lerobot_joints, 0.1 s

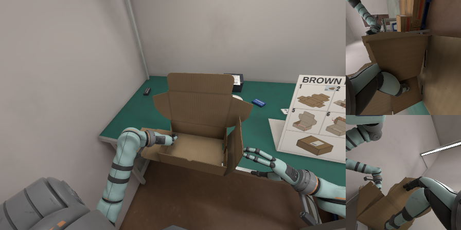R joints 62 56 -78 100 10 46 29, 443 -13 878, 3 87 -50, 2 50 87, 81, tips 13 -10 103, 18 88 105, 3 90 105. L joints 2 10 22 130 78 -88 -71, 442 300 819, 75 19 -64, -27 96 -2, 0, tips 11 -35 104, 17 -44 106, 3 -43 104. Torso joints 189. Base. Head 34 35. Camera 166 48 1312, 56 46 -69, 54 -83 -11
{"right_j1.pos": 62.1, "right_j2.pos": 55.6, "right_j3.pos": -77.6, "right_j4.pos": 99.5, "right_j5.pos": 9.9, "right_j6.pos": 45.6, "right_j7.pos": 29.3, "right_grip.pos": 100, "right_thumb_x.pos": 12.6, "right_thumb_y.pos": -10.1, "right_thumb_z.pos": 103.0, "right_index_x.pos": 18.0, "right_index_y.pos": 87.7, "right_index_z.pos": 104.7, "right_middle_x.pos": 3.4, "right_middle_y.pos": 90.0, "right_middle_z.pos": 105.2, "left_j1.pos": 1.5, "left_j2.pos": 10.4, "left_j3.pos": 22.1, "left_j4.pos": 130.2, "left_j5.pos": 77.6, "left_j6.pos": -88.3, "left_j7.pos": -70.8, "left_grip.pos": 0, "left_thumb_x.pos": 11.0, "left_thumb_y.pos": -34.6, "left_thumb_z.pos": 103.5, "left_index_x.pos": 16.9, "left_index_y.pos": -44.1, "left_index_z.pos": 105.8, "left_middle_x.pos": 3.4, "left_middle_y.pos": -42.8, "left_middle_z.pos": 103.6, "t1.pos": 189.0, "forward.pos": 0.0, "left.pos": 0.0, "turn_left.pos": 0.0, "pan.pos": 33.5, "tilt.pos": 34.6}

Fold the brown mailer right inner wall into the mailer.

{"right_j1.pos": 69.0, "right_j2.pos": 47.5, "right_j3.pos": -82.5, "right_j4.pos": 94.3, "right_j5.pos": 8.4, "right_j6.pos": 46.5, "right_j7.pos": 32.1, "right_grip.pos": 100, "right_thumb_x.pos": 12.6, "right_thumb_y.pos": -10.5, "right_thumb_z.pos": 102.7, "right_index_x.pos": 18.0, "right_index_y.pos": 91.7, "right_index_z.pos": 103.7, "right_middle_x.pos": 3.4, "right_middle_y.pos": 90.0, "right_middle_z.pos": 105.0, "left_j1.pos": 1.8, "left_j2.pos": 10.5, "left_j3.pos": 22.1, "left_j4.pos": 129.2, "left_j5.pos": 78.0, "left_j6.pos": -88.1, "left_j7.pos": -71.5, "left_grip.pos": 0, "left_thumb_x.pos": 14.3, "left_thumb_y.pos": -70.9, "left_thumb_z.pos": 80.3, "left_index_x.pos": 15.5, "left_index_y.pos": -14.5, "left_index_z.pos": 87.0, "left_middle_x.pos": 4.6, "left_middle_y.pos": -29.1, "left_middle_z.pos": 94.7, "t1.pos": 189.1, "forward.pos": 0.0, "left.pos": 0.0, "turn_left.pos": 0.0, "pan.pos": 33.5, "tilt.pos": 34.6}
